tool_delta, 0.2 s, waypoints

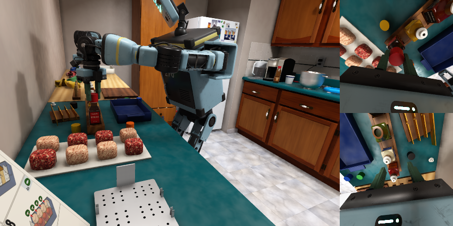R -465 188 1073, -2 100 1, -92 -2 -40, 58. L -312 220 786, 0 100 1, 51 -1 86, 36. Base. Camera 378, 2 32 95, 100 -7 0

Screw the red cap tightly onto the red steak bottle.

R499500500500501500500 L500500510500500500494 B500500500
